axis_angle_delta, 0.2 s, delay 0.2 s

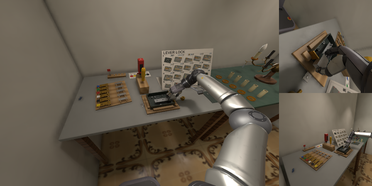R 536 -318 872, 19 1 -98, -3 100 0, 41, tips 12 13 104, 19 66 105, 5 66 105, -9 36 47. Base. Camera 133 -17 1328, 72 -13 -68, -17 -98 0

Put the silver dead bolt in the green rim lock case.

position: -0.1 0.1 -1.2; rotation: 1.00 0.09 -0.01 0.1; gripper: 2.6; thumb: 0.3 3.7 -1.3; index: -0.1 -2.1 -0.5; middle: 0.0 -2.1 -0.7; ring: 0.0 0.0 0.0
